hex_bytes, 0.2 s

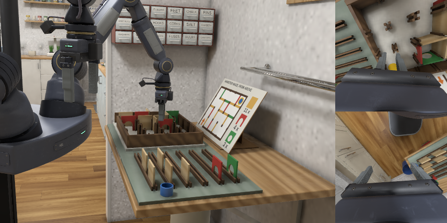R -193 140 774, 0 100 0, 22 0 98, 110. L -12 353 1417, 0 100 0, 12 0 99, 27. Base. Camera 1265, 1 22 97, 100 -4 0

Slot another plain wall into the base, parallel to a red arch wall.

7FF7FC8018008008000008065FF80180C8159D5C1C800800800
